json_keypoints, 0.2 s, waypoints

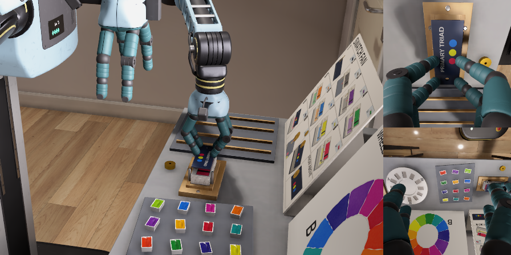R 366 -348 320, 0 0 -100, 0 100 0, 112, tips 19 -66 131, 19 66 131, -19 66 131, -19 -66 131. L 468 -94 73, 0 0 -100, -100 3 0, 21, tips 19 19 130, 19 -18 131, -19 -18 131, -19 19 131. Base. Camera 579 -1091 611, -13 89 -44, 99 16 3
{"right": {"points": [365.8, -348.1, 440.0, 365.5, -413.7, 319.9, 365.5, -282.0, 320.1], "thumb": [18.6, -65.9, 131.2], "index": [18.6, 65.7, 131.2], "middle": [-18.6, 65.7, 131.2], "ring": [-18.6, -65.7, 131.2]}, "left": {"points": [467.8, -94.1, 193.0, 447.1, -93.3, 73.0, 488.2, -94.6, 73.0], "thumb": [18.6, 18.8, 130.5], "index": [18.6, -18.5, 130.8], "middle": [-18.6, -18.3, 131.1], "ring": [-18.6, 18.9, 130.8]}, "base": [0.0, 0.0, 0.000]}

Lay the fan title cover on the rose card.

{"right": {"points": [365.8, -348.2, 439.9, 365.6, -413.9, 319.8, 365.6, -282.2, 320.0]}, "left": {"points": [466.6, -94.2, 184.8, 454.0, -93.4, 64.7, 480.3, -94.3, 64.8], "thumb": [18.6, -0.7, 122.0], "index": [18.6, 12.5, 114.8], "middle": [-18.6, 13.6, 114.1], "ring": [-18.6, -10.6, 115.4]}, "base": [0.1, 0.0, 0.000]}
